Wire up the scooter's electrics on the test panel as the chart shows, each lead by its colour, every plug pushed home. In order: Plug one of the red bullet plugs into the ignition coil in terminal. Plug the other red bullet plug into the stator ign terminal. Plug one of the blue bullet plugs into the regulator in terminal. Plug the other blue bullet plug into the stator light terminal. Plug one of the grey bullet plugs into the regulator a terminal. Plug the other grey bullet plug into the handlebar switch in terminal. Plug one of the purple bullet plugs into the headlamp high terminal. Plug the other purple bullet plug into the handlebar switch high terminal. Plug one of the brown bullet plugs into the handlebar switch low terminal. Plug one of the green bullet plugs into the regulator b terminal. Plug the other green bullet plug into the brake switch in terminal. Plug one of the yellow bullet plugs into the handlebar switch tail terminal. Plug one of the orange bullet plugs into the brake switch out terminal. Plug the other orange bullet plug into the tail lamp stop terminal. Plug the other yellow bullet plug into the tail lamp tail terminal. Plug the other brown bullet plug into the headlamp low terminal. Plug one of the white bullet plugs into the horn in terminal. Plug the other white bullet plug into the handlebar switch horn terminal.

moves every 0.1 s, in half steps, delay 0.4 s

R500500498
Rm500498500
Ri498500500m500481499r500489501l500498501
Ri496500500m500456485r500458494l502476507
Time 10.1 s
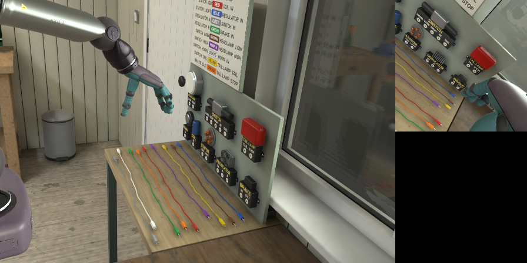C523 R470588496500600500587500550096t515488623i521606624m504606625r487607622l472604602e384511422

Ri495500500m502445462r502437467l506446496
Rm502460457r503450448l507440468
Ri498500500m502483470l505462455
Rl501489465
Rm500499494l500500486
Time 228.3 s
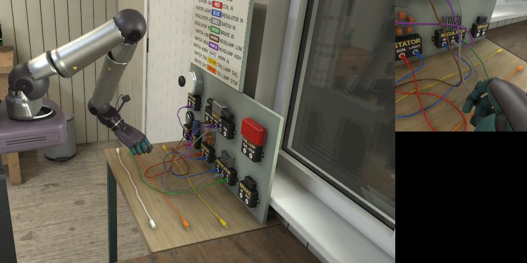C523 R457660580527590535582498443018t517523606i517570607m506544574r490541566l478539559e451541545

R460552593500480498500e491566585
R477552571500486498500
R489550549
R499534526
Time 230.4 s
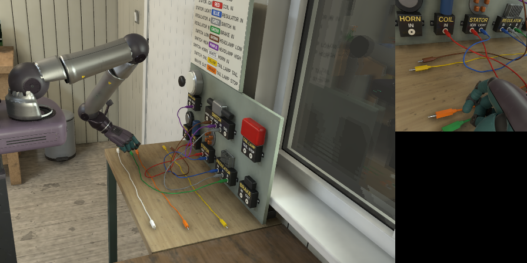C523 R441677614520590539593495464018t517523606i517570607m506544574r490541566l478539559e450564576

R500514498
R500510498
hold
hold
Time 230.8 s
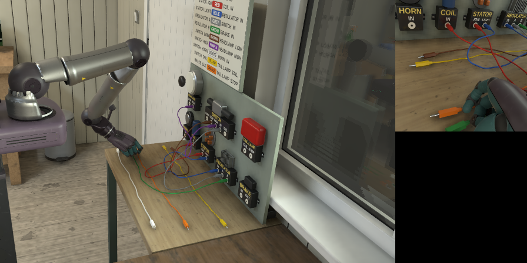C523 R443682615520590539593495464018t517523606i517570607m506544574r490541566l478539559e450568577

R500502498
Rt500504500i501495500
hold
Ri500495500
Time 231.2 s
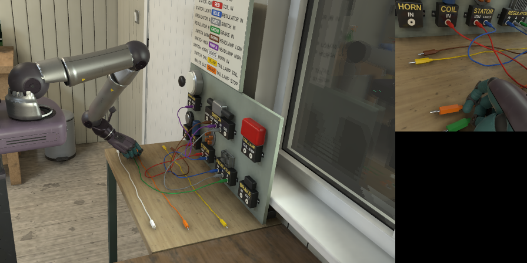C523 R443684615520590539593495464018t517524606i517570607m506544574r490541566l478539559e451569578

Rt499503501i500495500
Ri500495500
Rt500503501i501495500
Rt500503500i501495500
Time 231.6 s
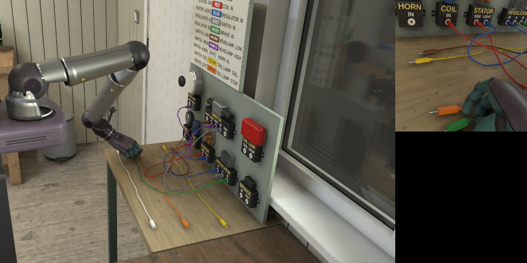C523 R443684615520590539593495464013t518526606i518566608m506544574r490541566l478539559e451570578

Rt500504500i501495500
Rt499504500i500495500
Rt499501500i500498499
Rt500504499i501496498m500500497r500500498l501500498
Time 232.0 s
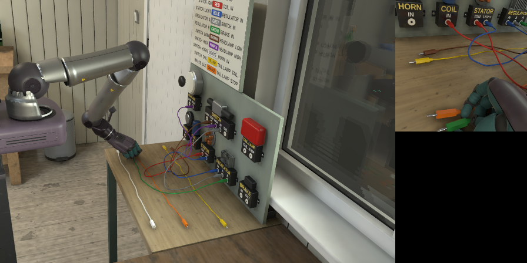C523 R443684615520590539593495464008t518529606i518561608m506544574r490541566l478539559e451569578

Rt500504498i501496498r500500497
R500498498m500500497l501500497
R500490498t500504499i500496499m500500497r500500497
R500478498m500500497r500500497l500500498
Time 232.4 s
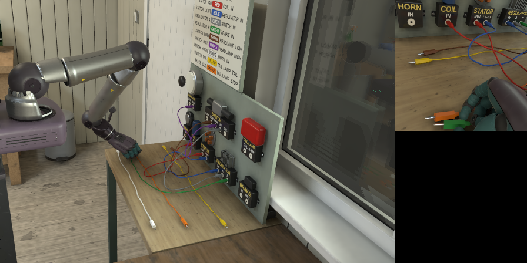C523 R443684615520590539593495464004t518532606i518558608m506544574r490541566l478539559e451569578

R498470496t499502499i500497499m500500497l500500498
R496462496m500500497r500501498l500501498
R491458495
R492460497m499500500l500501500
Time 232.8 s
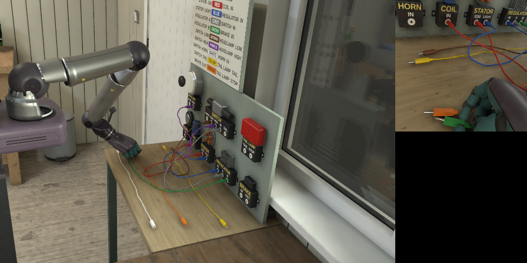C523 R443684615520590539593495464001t518534606i519556607m506544570r490540562l479539556e451569578

R493474495m500500501r499500501
Re503494492
hold
hold
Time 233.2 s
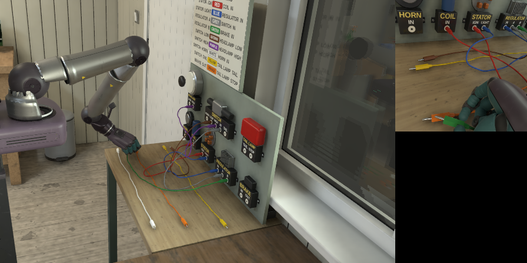C523 R443678615520590539593495464001t518534606i519556608m507544567r490541560l479540554e450564576

hold
R501494472500502500500t500502499
R504486443500508502500t500504498i501495498m500500499r500501498l500500499
R508478409500512502500m500501498l500501498
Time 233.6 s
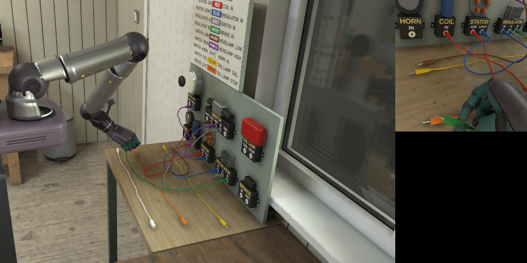C523 R442675614520590539593495464000t518534606i519556608m507544567r490541560l478541554e450562575

R510474388500516502500t500505498i501494498m500500497r500501497
R513474372500518502500m500500497l500501498
R516474366500520502500m500501498r500501498e519468417
R522474363500520502500e518466406
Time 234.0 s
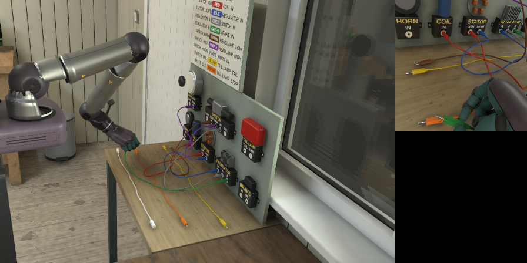C523 R442675611520590539593495463000t518534606i519556608m507544567r490541560l478541554e451561573

R525476361500520502500
R530478362500520502500
R532480362500520502500
R538482365500520502500
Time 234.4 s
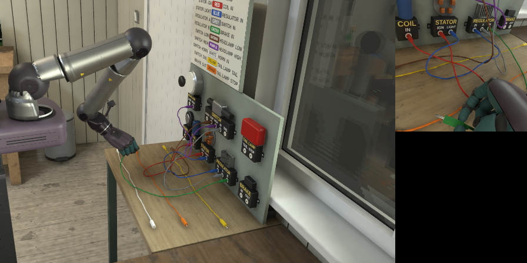C523 R445670592523590537589496454000t518534606i519555609m507544564r490542557l478542552e454556563

R542486365498520502500
R546488366500520502500e472448388
R548490366498520502500e464448391
R550490368500520502500
